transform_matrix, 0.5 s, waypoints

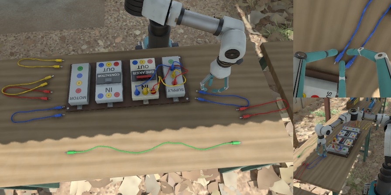R 639 159 52, 0 0 -100, 97 -25 0, 26, tips 0 -20 199, 16 10 199, -17 9 200. Base. Camera 1069 -156 876, -44 2 -90, 8 100 -2
matrix: 0.249 0.968 0.001 0.639 0.968 -0.249 -0.003 0.159 -0.003 0.002 -1.000 0.052; gripper: 0.026; thumb: 0.000 -0.020 0.199; index: 0.016 0.010 0.199; middle: -0.017 0.009 0.200
base: 0.000 0.000 0.000

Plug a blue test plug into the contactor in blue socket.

matrix: 0.243 0.970 0.001 0.643 0.970 -0.243 -0.003 0.140 -0.002 0.002 -1.000 0.011; index: 0.017 0.010 0.199; middle: -0.017 0.010 0.199
